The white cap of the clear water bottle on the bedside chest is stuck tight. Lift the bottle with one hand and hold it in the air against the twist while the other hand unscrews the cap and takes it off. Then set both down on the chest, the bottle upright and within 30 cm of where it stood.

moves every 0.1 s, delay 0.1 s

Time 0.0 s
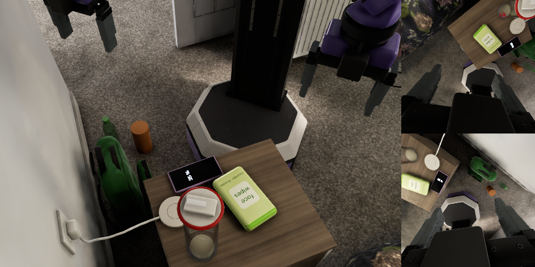C553 R443611390500600500409500542094e432545473 L553611348500600500409500542094e586523418

hold
R500500500500507500500 L499502500499500501500
R500500500500518500500 L497507499498501502500
R500500500500535500500 L493515498495502504500
R500500500500551500500 L489524496491504507500
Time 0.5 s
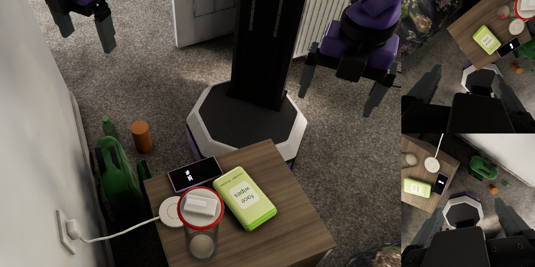C553 R443611390500600500418500557094e432545473 L553613348498600498409499542094e586523418

R500500500500563500500 L485533495487505510500
R500499500500569500500 L481539494485507512500
R500499500500570500500 L479543494483508514500
R500500500500571500500e505494500 L478545494482508515500
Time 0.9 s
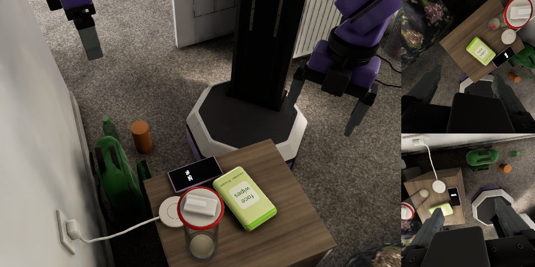C553 R443611390500600500479500598094e433545473 L547625346485597483413495549094e588524416

R500500500500571500500 L478546494482508515500
R500500500500571500500 L478545494482508515500
R501500500500571500500 L477545494482507515500
R500500500500571500500 L478544494481507515500
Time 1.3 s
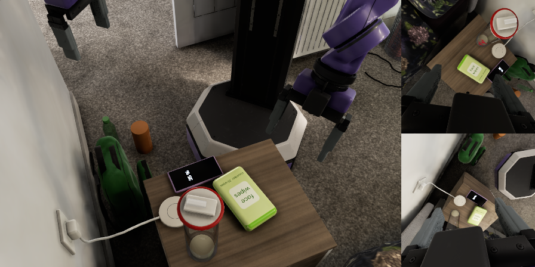C553 R443611390500600500557500582094e434543473 L539640344467588467419492558094e591530408

R500500500500571500500 L477545495481507515500
R500500500500570500500e507493500 L478544495481508515500
R500500500500570500500 L478544495482508515500
R500500500500571500500 L479543495482508515500
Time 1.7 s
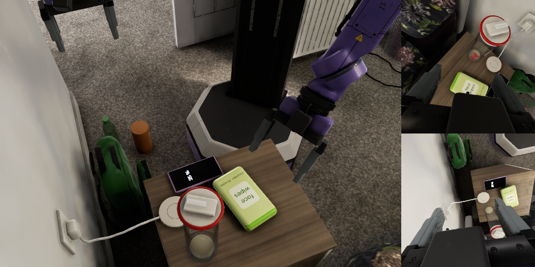C553 R443612390500600500599500515094e436541473 L531655342450573454426492567094e595544394

R500499500500571500500 L479543495482507515500
R500500501500571500500 L479543496482507515500
R500500501500571500500 L479543496482507515500
R500500500500571500500e511491498 L480543497482508515500
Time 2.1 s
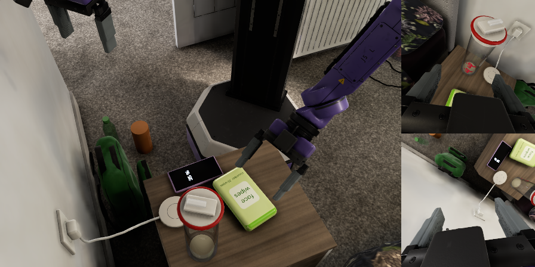C553 R443611390500600500578500437094e438539473 L524669340435553446433494574094e597566383

R501499500500564500500 L482541498482508515500
R500500500501552500500 L484537499484507514500
R500500500501535500500 L487530500487505511500
R500500500500519500500 L490522500491504508500
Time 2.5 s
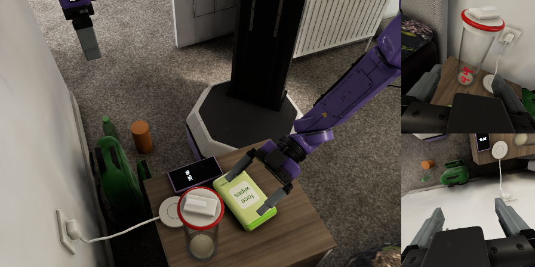C553 R443611390500600500525500403094e441537472 L518682339424532444440499580094e595588380

L494514500494503505500
R500499501500502500500 L497507501
hold
hold
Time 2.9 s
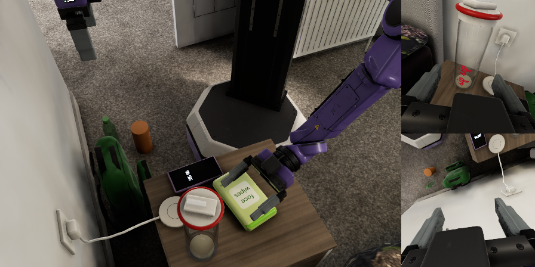C553 R443611390500600500518500402094e441536472 L517685339421526444442500582094e593595381

L500500500
hold
L499500499
L496501496
L490503493
L481506486
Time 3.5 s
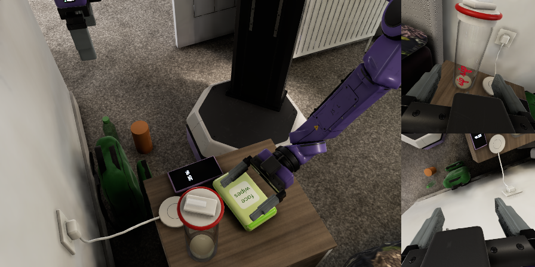C553 R443611390500600500518500402094e441537472 L516686339421526444442500582094e592595381

L473508481
L468508477
L468508477
L470506478
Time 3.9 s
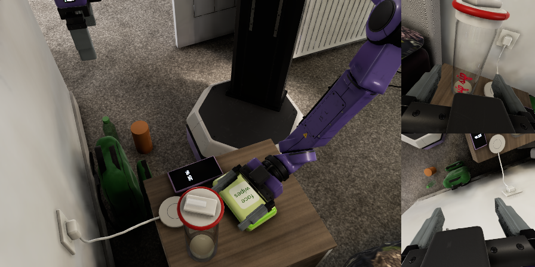C553 R443611390500600500518500402094e441537472 L507688332421525444443500582094e584601382

R500500500 L472505480
L474503482
L477502484
L482501487
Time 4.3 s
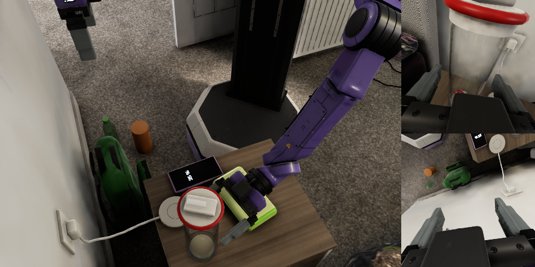C553 R443611390500600500518500402094e441537472 L498690326421525444443500582094e577606385

L488501491
hold
hold
hold
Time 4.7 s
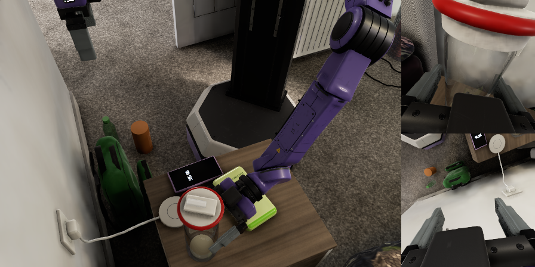C553 R443611390500600500518500402094e441537472 L494690323421526444442500582094e574608387

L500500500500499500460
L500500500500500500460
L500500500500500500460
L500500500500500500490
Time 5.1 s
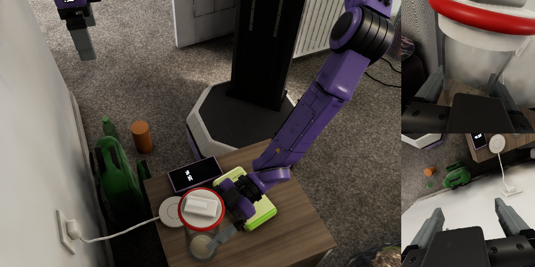C553 R443611390500600500518500402094e441537472 L494690323421526444442500582078e574608387

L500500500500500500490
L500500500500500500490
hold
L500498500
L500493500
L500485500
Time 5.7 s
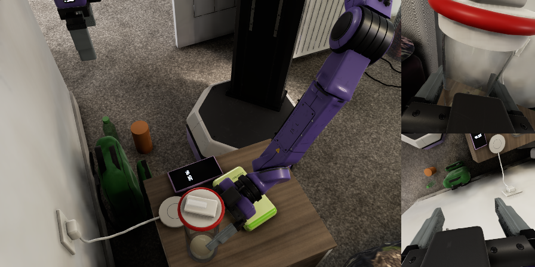C553 R443611390500600500518500402094e441537472 L494690323421526444442500582077e574608387

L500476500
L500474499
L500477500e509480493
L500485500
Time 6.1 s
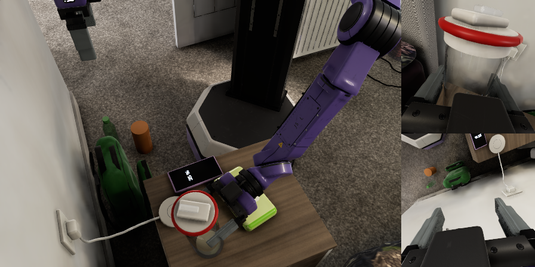C553 R443611390500600500518500402094e441537472 L494682323421526444442500581079e576600384

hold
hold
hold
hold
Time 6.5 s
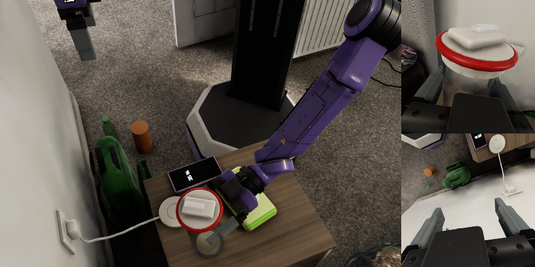C553 R443611390500600500518500402094e441537472 L494680323421526444442500582079e577599383

hold
L500500500500500500515
hold
hold
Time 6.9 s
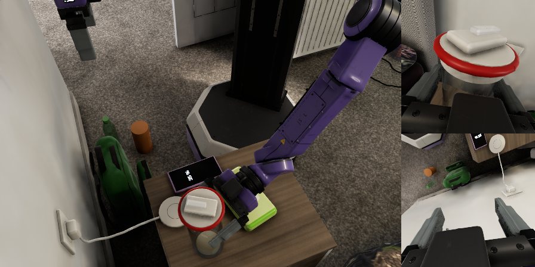C553 R443611390500600500518500402094e441537472 L494680323421526444442500582094e577599383

L500504500
L500508500
L500517500
L501524500
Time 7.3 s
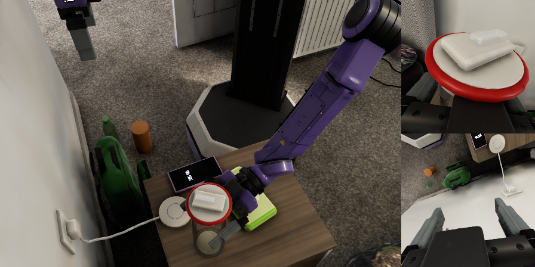C553 R443611390500600500518500402094e441537472 L494683323421526444442500582094e577601384

L501524500
L501520500
L500512500
hold
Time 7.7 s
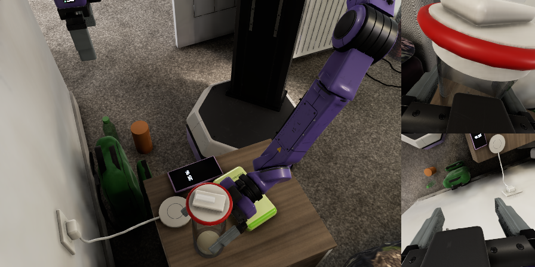C553 R443611390500600500518500402094e441537472 L494690323421526444442500582094e575608386

hold
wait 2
L502500501
L504500503
L508500505
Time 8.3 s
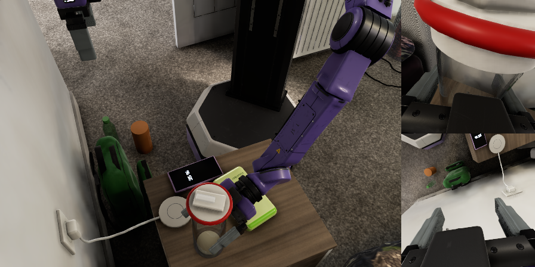C553 R443611390500600500518500402094e441537472 L494690323421526444442500582094e575608386

L510500506
L510500506
L508500505
hold
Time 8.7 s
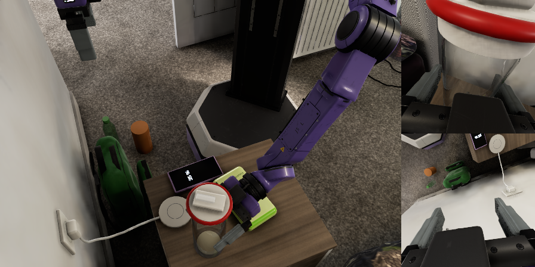C553 R443611390500600500518500402094e441537472 L497690325421526444442500582094e577606385

hold
hold
hold
L500500500500500500460
L500500500500500500460
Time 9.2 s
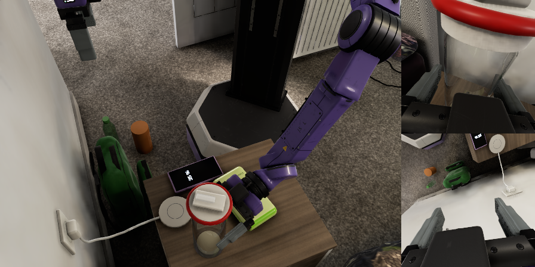C553 R443611390500600500518500402094e441537472 L498690325421526444442500582094e577606385

L500500500500500500460
L500500500500500500490
L500500500500500500490
L500500500500500500490
L500497500
L500493500
L500485500
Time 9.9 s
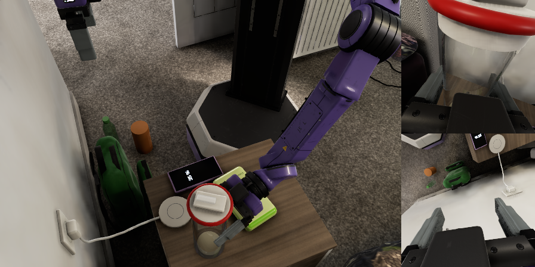C553 R443611390500600500518500402094e441537472 L498690325421526444442500582078e577605385

L500477500
L500474500
L500477500
L500484500
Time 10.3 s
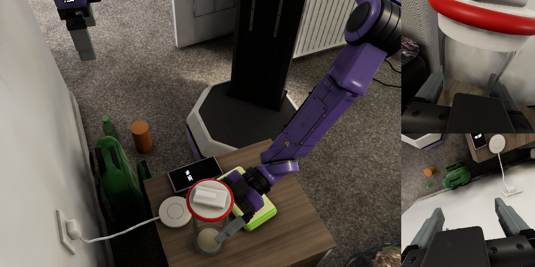C553 R443611390500600500518500402094e441537472 L498683325421526444442500581078e579598383

L500491500
hold
hold
hold
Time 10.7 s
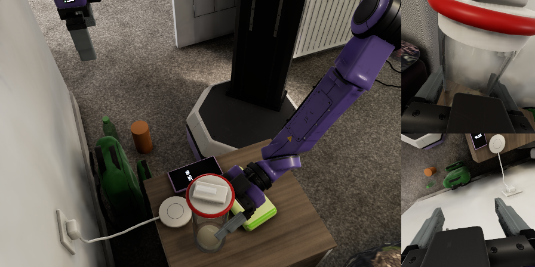C553 R443611390500600500518500402094e441537472 L498680325421526444442500582078e580596382

R504502500500502500500 L500497504e505498499
R510505499500504500500 L501495510
R520509498500509500500 L503493521500502500500
R529513496500513500500 L504491532500504500500
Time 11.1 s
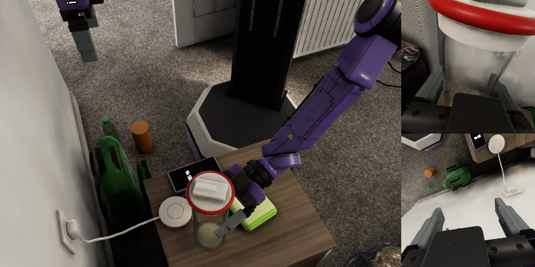C553 R446613390500600500514500401094e442536471 L498679328421526444442500582078e582595382

R537517495500517500500 L504492545500508500500
R543520494500520500500 L505492554500511501500
R547522494500522500500 L505495562500514501500
R549522493500522500500 L506498567500517500500e515490498
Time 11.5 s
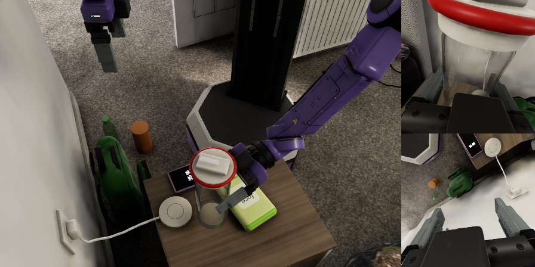C553 R459619388500600500492500400094e447536466 L500677344416526453451500587078e585589381

R549522493500522500500e524501480 L506499569500519500500
R549523493499522500500e526501479 L506500569500519500500
R549523493499522500500 L506499564500518501500
R549523493499522499500 L505500558500516501500
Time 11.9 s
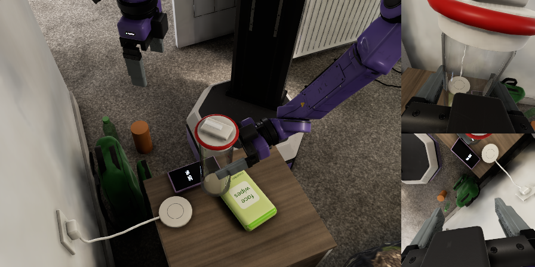C553 R475627385499600500467500406094e455537459 L502676367408526471470501595078e589586380

R548522493500523499500 L505500544500512500500
R548522493500523499500 L503500531500509500500
R549523493500523500500 L502500517
R548523493499522500500
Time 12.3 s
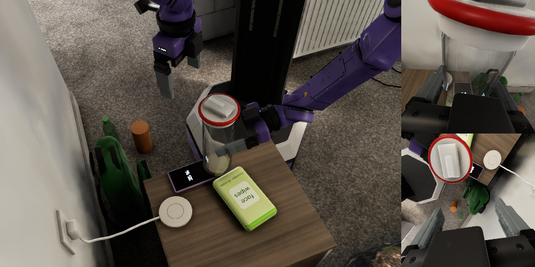C553 R492634383500600500443500418094e465540452 L504676379405526482481501598078e590586380

R544521494499520500500
R539518494499518500500 L500500501
R530514496500514499500
R521509497500509499500
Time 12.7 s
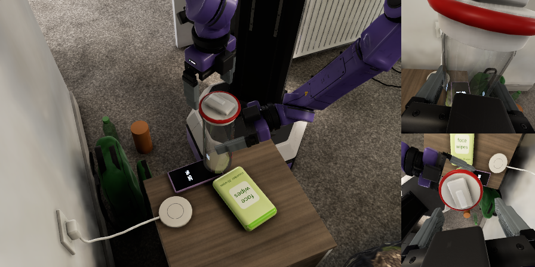C553 R505641381500600500427500432094e474543446 L504677379405526482482500598078e590586380

R511505499500505499500
R505502500
hold
hold
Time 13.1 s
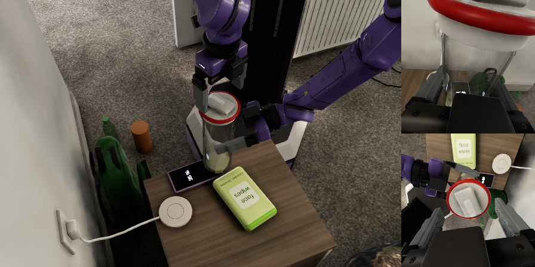C553 R508642380500600500424500435094e476544445 L504677379405526482482500598078e590586380

hold
R499503500
R499507500
R499514500
R499520500e505508494
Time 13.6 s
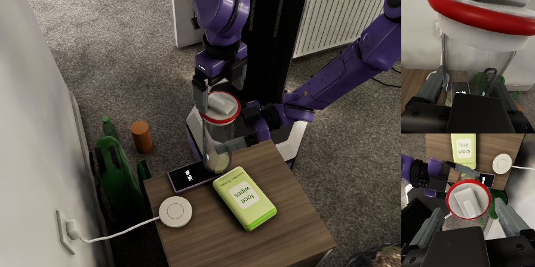C553 R508644380500600500424500435094e476545445 L504677379405526482482500598078e590586380

R500524500e506510493
R500525500e505512492
R500521500
R500516500
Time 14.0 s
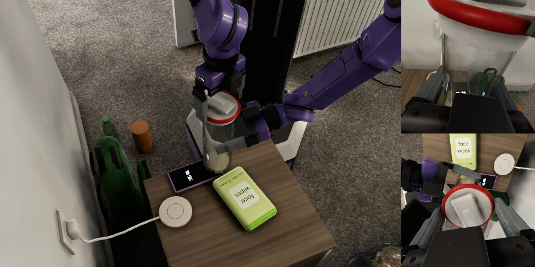C553 R508652380500600500424501435094e477549442 L504677379405526482482500598078e590586380

hold
hold
hold
hold
R500500500500500500460
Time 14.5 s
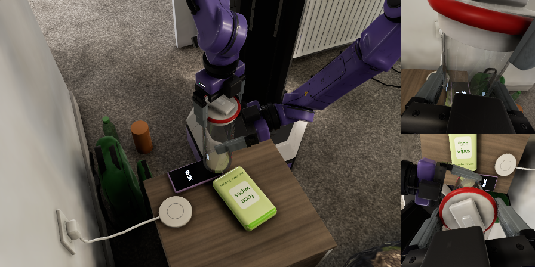C553 R508654380500600500424500435094e478550441 L504677379405526482482500598078e590586380

R500500500500500500460
R500500500500500500460
R500500501500500500490
R500500501500500500490
R500500501500500500490
R500500500500497500500
R500500500500491500500
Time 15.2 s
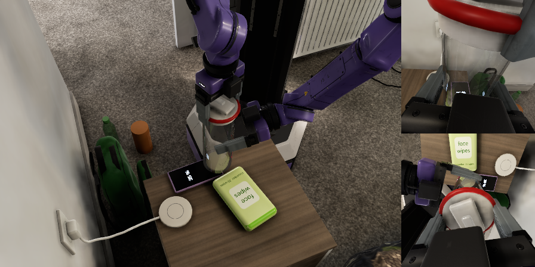C553 R508654380500600500424500435080e478550441 L504677379405526482482500598078e590586380

R500500500500483500500
R500500501500474501500
R500500502500462501500
R500500502500451501500
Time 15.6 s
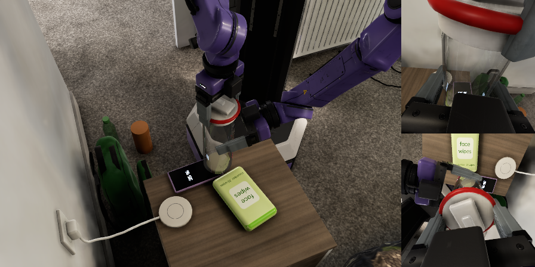C553 R508654380501600500433500425080e476551441 L504677379406526477476501597078e590587380

R500500502500441501500
R500500501500435501500
R500500501500433500500e488507498
R500499500500434500500
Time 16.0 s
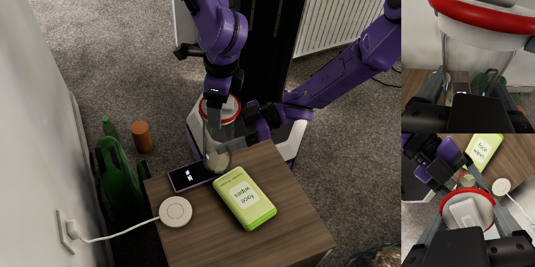C553 R508654380500600500492500400080e471553440 L504677379405525482481501598078e590586380

R500500500500433500500
R500500501500433500500
R500500501500433500500
R500500501500433500500
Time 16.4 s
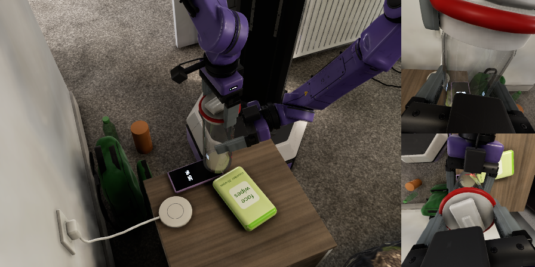C553 R508654380500600500564500423080e467556440 L504677379405526482482501598078e590586380

R500500501500433500500e492506499
R500500501500434500500
R500500501500434500500
R500500501500434500500
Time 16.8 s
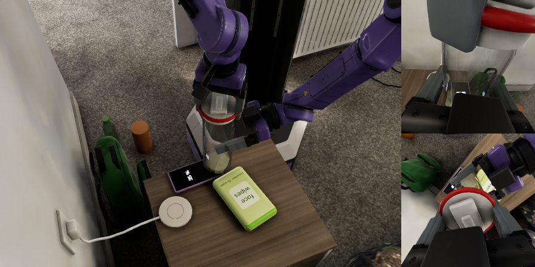C553 R508654380500600500599500489080e465558440 L504677380405526482482501598078e590586380

R500500501500433500500
R500500501501433500500e495505500
R500500501501433500500
R500500501501433500500
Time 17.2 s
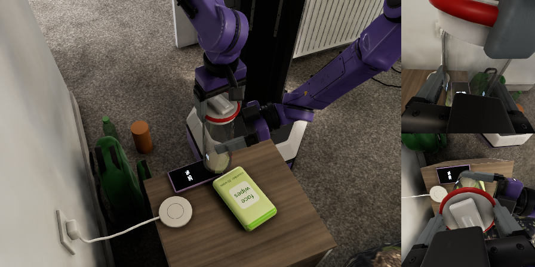C553 R508654380500600500579500561080e463560440 L504677380405526482482501598078e590586380

R500500501500433500500
R499500501500434500500
R499500501500434500500e497502500
R499500500501434500500
